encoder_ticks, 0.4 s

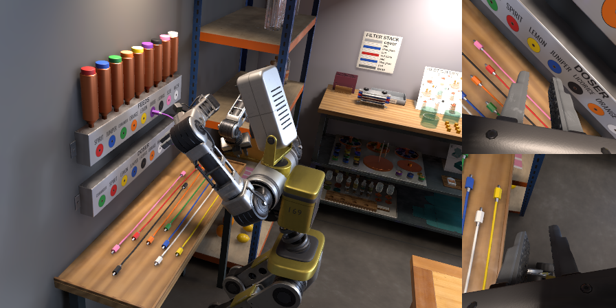R joints 147 25 -118 134 133 -102 -31, 231 -213 222, -9 -65 -75, -89 -29 35, 24. L joints 140 15 -102 103 95 -99 -61, 431 72 338, 62 35 -70, 60 -79 13, 24. Torso joints 307. Base. Camera -236 1294 1038, 29 -84 -46, -92 -37 10
3716,2338,707,3573,3562,884,1699,24,3640,2216,889,3221,3130,916,1358,24,307,0,0,2048

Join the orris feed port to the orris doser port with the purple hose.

3649,2229,620,3576,3617,933,1887,25,3619,2239,828,3285,3134,904,1475,24,307,0,0,2048
